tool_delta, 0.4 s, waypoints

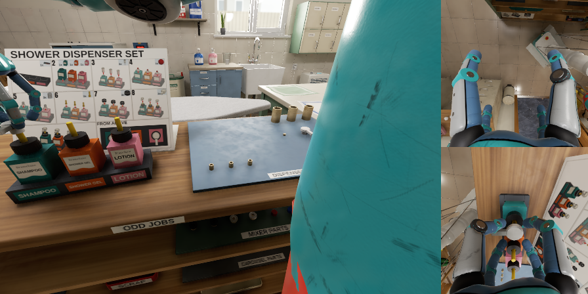R -381 121 296, 0 100 0, 45 0 89, 42, tips 0 -28 123, 27 0 123, 0 28 123, -28 0 123. L -456 -41 -141, 0 100 0, 53 0 85, 126, tips 0 73 123, 73 0 123, 0 -73 123, -73 0 123. Base. Head -58 31. Camera 281, 0 52 86, 100 0 0

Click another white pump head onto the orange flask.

R456545480500500502501t500500499i500500499m500500500r500500500 L499500500500500500500 B500500500 E502500
